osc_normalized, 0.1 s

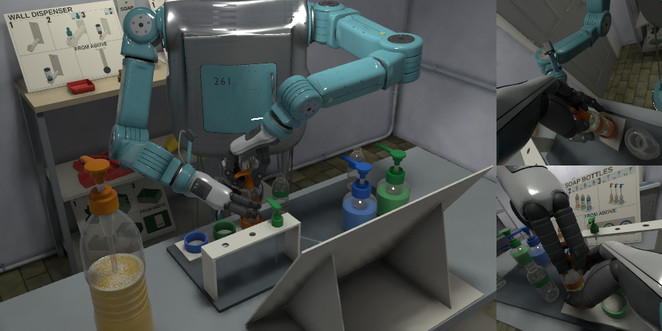R 471 0 83, -41 72 -57, 89 46 -5, 44, tips 15 17 124, 24 76 125, 7 76 126. L 466 6 134, 0 1 -100, 9 100 1, 14, tips 12 -31 123, 23 -58 125, 6 -62 125. Base. Camera 1445 -40 707, -88 4 -48, 6 100 -2

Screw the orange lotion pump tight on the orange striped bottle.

[0.000, 0.000, 0.000, 0.000, 0.000, 0.000, 0.09, 0.000, 0.000, 0.000, 0.000, 0.000, 0.000, 0.000, -0.006, 0.000, 0.000, 0.000, 0.000, -0.004, -0.001, 0.201, 0.99, 0.000, 0.000, 0.000, 0.000, 0.000, 0.000, 0.000, 0.000, 0.000, 0.000, 0.000, 0.000]
